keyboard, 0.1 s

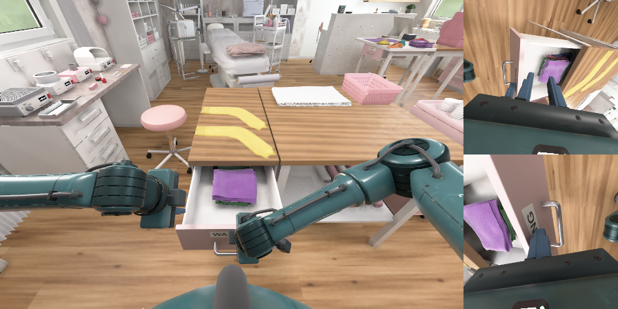R 29 539 259, -8 90 42, 1 42 -91, 0. L -127 387 275, 15 85 50, 0 -50 86, 28. Base. Head 0 40. Camera 1281, 0 64 77, 100 0 0

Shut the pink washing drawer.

R> f1 w8 i2
